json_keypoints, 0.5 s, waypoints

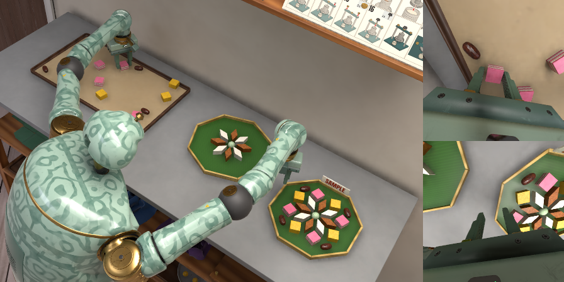R 708 -113 93, 0 0 -100, 76 -66 0, 40. L 497 681 24, -1 0 -100, -100 1 1, 40. Base. Camera -47 -851 1377, 37 56 -74, 88 -47 8
{"right": {"points": [708.0, -113.2, 212.7, 684.9, -93.7, 92.7, 730.2, -133.0, 92.6]}, "left": {"points": [498.2, 680.8, 144.3, 467.5, 680.8, 24.5, 527.4, 680.3, 24.1]}, "base": [0.0, 0.0, 0.000]}

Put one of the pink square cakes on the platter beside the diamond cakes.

{"right": {"points": [708.0, -113.3, 212.7, 684.9, -93.8, 92.8, 730.2, -133.1, 92.7]}, "left": {"points": [498.0, 681.3, 143.3, 470.5, 681.2, 23.5, 524.2, 680.8, 23.2]}}
